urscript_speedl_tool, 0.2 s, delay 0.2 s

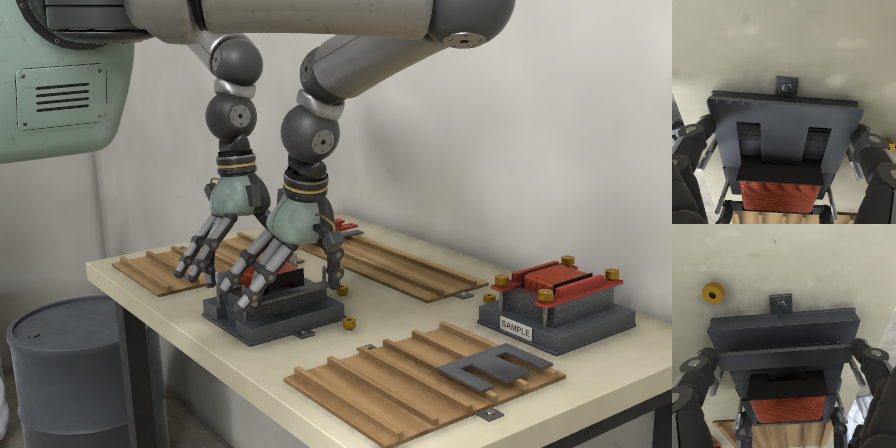R -70 410 1150, -13 98 18, -82 -1 -57, 113, tips 0 -67 146, 23 101 130, 0 64 148, -23 103 129. L -149 416 1266, 6 99 -11, 83 1 56, 113, tips 0 66 146, 23 -103 128, 0 -64 148, -23 -103 129. Base. Camera 470, -1 27 96, 100 3 0

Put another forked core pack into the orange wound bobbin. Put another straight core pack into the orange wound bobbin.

speedl(in_tool([-0.016, 0.001, 0.018, 0.00, 0.00, 0.00]), a=5) # right
rq_move(56) # right
set_thumb([0.000, 0.000, 0.000]) # right
set_index([0.000, 0.000, 0.000]) # right
set_middle([0.000, 0.000, 0.000]) # right
set_ring([0.000, 0.000, 0.000]) # right
speedl(in_tool([-0.021, 0.001, 0.009, 0.00, 0.00, 0.00]), a=5) # left
rq_move(57) # left
set_thumb([0.000, 0.000, 0.000]) # left
set_index([0.000, 0.000, 0.000]) # left
set_middle([0.000, 0.000, 0.000]) # left
set_ring([0.000, 0.000, 0.000]) # left
set_base([0.000, 0.000, 0.00])
